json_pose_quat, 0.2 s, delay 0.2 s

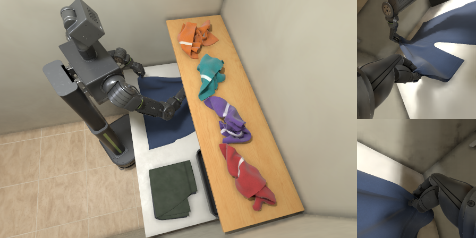R 623 -154 96, 10 7 -99, 80 59 12, 0, tips 15 24 104, 18 38 104, 3 35 104, -10 38 102, -24 40 92. L 299 66 139, 0 0 -100, -74 67 0, 0, tips 13 -45 103, 16 -59 105, 3 -55 106, -10 -50 103, -24 -52 92. Base. Camera -37 -693 1256, 29 28 -92, 78 -62 6
{"right": {"position": [0.623, -0.154, 0.096], "rotation": [0.027, 0.452, 0.890, 0.056], "gripper": 0.000, "thumb": [0.015, 0.024, 0.104], "index": [0.018, 0.038, 0.104], "middle": [0.003, 0.035, 0.104], "ring": [-0.010, 0.038, 0.102], "little": [-0.024, 0.040, 0.092]}, "left": {"position": [0.299, 0.066, 0.139], "rotation": [0.001, 0.407, -0.913, -0.001], "gripper": 0.000, "thumb": [0.013, -0.045, 0.103], "index": [0.016, -0.059, 0.105], "middle": [0.003, -0.055, 0.106], "ring": [-0.010, -0.050, 0.103], "little": [-0.024, -0.052, 0.092]}, "base": [0.000, 0.000, 0.000]}

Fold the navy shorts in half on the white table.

{"right": {"position": [0.622, -0.154, 0.096], "rotation": [0.028, 0.452, 0.890, 0.056], "thumb": [0.018, 0.064, 0.082], "index": [0.014, 0.017, 0.091], "middle": [0.005, 0.027, 0.098], "ring": [-0.010, 0.039, 0.102], "little": [-0.023, 0.041, 0.092]}, "left": {"position": [0.298, 0.066, 0.140], "rotation": [0.001, 0.407, -0.913, 0.000], "thumb": [0.019, -0.080, 0.076], "index": [0.017, -0.036, 0.097], "middle": [0.004, -0.042, 0.100]}, "base": [-0.027, -0.054, 0.002]}
